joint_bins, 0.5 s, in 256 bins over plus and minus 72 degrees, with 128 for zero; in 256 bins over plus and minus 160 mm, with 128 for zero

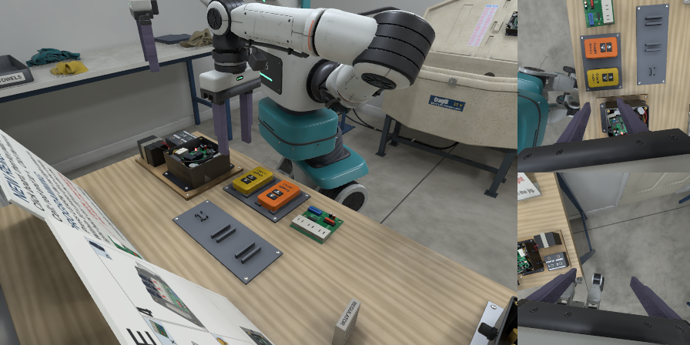R joints 141 28 -113 81 -47 100 -132, 440 -158 1103, 0 0 -100, 0 -100 0, 128. L joints -39 124 68 124 -56 93 -1, 325 224 991, 1 -1 -100, 90 43 1, 62. Torso joints 255. Base. Camera 517 820 1319, -32 -77 -55, -92 40 -2

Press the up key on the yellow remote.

128 128 128 128 128 128 128 255 129 103 120 144 117 131 116 124 128 128 128 128
